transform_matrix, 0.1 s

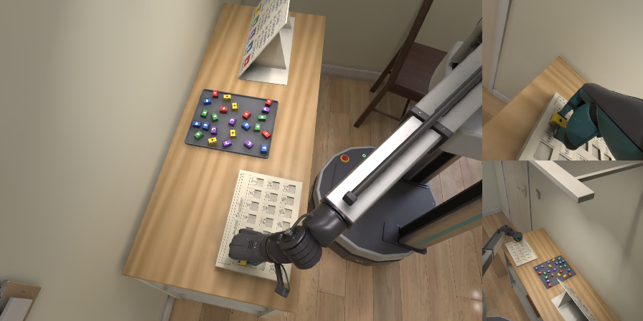R 531 623 39, 2 -1 -100, 100 7 2, 0, tips 15 32 121, 16 61 122, 7 32 70, -8 29 65, -17 31 57. Base. Camera 496 779 855, 14 -47 -87, -95 -31 1
matrix: -0.074 0.997 0.022 0.531 0.997 0.074 -0.009 0.623 -0.010 0.021 -1.000 0.039; gripper: 0.000; thumb: 0.015 0.032 0.121; index: 0.016 0.061 0.122; middle: 0.007 0.032 0.070; ring: -0.008 0.029 0.065; little: -0.017 0.031 0.057
base: 0.000 0.000 0.000

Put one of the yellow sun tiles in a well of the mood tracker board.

matrix: -0.074 0.997 0.022 0.531 0.997 0.074 -0.009 0.623 -0.010 0.021 -1.000 0.037; thumb: 0.015 0.031 0.121; index: 0.016 0.062 0.122; middle: 0.007 0.032 0.069; ring: -0.008 0.028 0.065; little: -0.016 0.031 0.058
